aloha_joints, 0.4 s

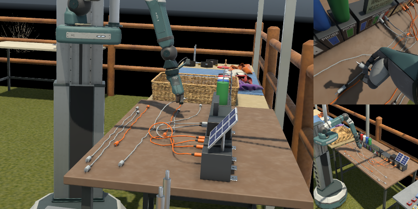R joints -63 63 99 6 65, 265 478 72, -52 19 -83, 86 7 -51, 0, tips 17 37 105, 19 57 107, 6 45 63. Torso joints 839. Base. Camera 2331 81 498, -97 14 -21, 13 99 4
[-1.095, 1.093, 1.727, 0.096, 1.142, 0.00, 0.017, 0.037, 0.105, 0.019, 0.057, 0.107, 0.006, 0.045, 0.063, 0.839, 0.000, 0.000, 0.000]

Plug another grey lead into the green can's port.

[-1.070, 1.149, 1.556, 0.314, 1.430, 0.00, 0.020, 0.058, 0.091, 0.023, 0.037, 0.092, 0.006, 0.045, 0.063, 0.839, 0.000, 0.000, 0.000]
